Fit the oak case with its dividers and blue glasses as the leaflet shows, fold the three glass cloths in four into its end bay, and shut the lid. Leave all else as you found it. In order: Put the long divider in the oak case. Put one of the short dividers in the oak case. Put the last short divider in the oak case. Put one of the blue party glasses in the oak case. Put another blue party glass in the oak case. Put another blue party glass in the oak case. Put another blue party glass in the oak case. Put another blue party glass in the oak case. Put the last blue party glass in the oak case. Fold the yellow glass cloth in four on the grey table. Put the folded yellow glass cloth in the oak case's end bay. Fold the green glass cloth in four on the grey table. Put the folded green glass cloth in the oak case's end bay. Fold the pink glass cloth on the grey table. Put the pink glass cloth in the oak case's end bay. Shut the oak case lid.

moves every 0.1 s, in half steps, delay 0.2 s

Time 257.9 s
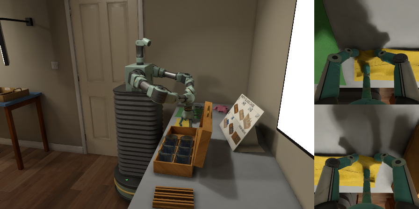C517 R553665624500600500432500427044t500470647i526515647m475515646e499588583 L563665674500600500530500404043t500530647i526485646m474485646e563591743

R498502501t500505500i496498500m503498500 Lt500495500i496502500m504502500
Rt500506500i496498500m503498501 Lt500494499m504502500
Ri496498500m503498500 Li496502500m504503500
Rt500501499i496498500m504498500 Lt500500499m504503500
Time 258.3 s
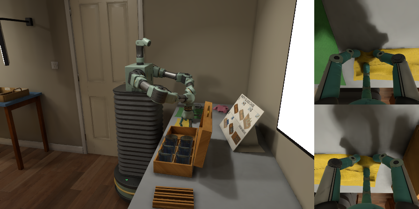C517 R553665625500600501432500427035t500474647i521512647m478513646e499588583 L563665674500600499529500404035t500526647i522488646m478487646e563591743

Ri496498500m504497500 Lt500501500i497502500
Ri495497500m504498500 Li497502500m504502500
Ri495497500m504498500 Li497501501
Ri495497499m504498500 Lm504502500
